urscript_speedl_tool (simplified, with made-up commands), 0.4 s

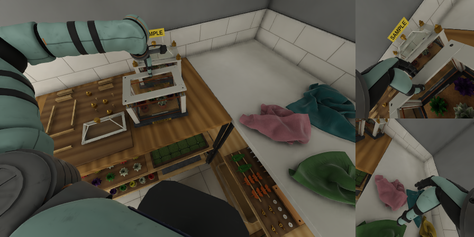R 400 207 145, 0 100 0, 14 0 99, 81, tips 13 -10 103, 18 89 104, 3 90 105. L -140 327 465, 1 100 -5, 24 -5 -97, 26, tips 13 -20 104, 20 -59 105, 6 -59 105. Base. Head 20 47. Camera 493, -5 83 55, 100 6 0

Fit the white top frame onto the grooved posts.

right: speedl(in_tool([0.000, 0.000, 0.000, 0.00, 0.00, 0.00]), a=5)
right: rq_move(0)
right: set_thumb([0.000, 0.000, 0.000])
right: set_index([0.000, 0.000, 0.000])
right: set_middle([0.000, 0.000, 0.000])
left: speedl(in_tool([-0.005, 0.001, 0.005, 0.00, -0.01, 0.00]), a=5)
left: rq_move(219)
left: set_thumb([0.000, 0.000, 0.000])
left: set_index([0.000, 0.000, 0.000])
left: set_middle([0.000, 0.000, 0.000])
set_base([0.000, 0.000, 0.000])
set_head([0.00, 0.00])
